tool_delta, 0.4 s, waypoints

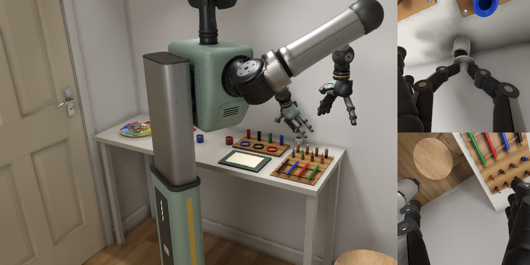R 507 524 1381, 0 100 0, -47 0 88, 126, tips 0 -75 145, 23 74 147, 0 74 147, -23 74 147. L 434 714 1736, 36 92 17, -52 4 86, 10, tips 0 15 145, 23 -85 142, 0 -13 147, -23 -84 142. Base. Camera 797, -2 38 93, 100 6 0

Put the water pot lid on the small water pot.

R501501500500500500500i500500500m500500500r500500500 L493492519497499494490t500495498i500501501m500507497r500500501 B500500500
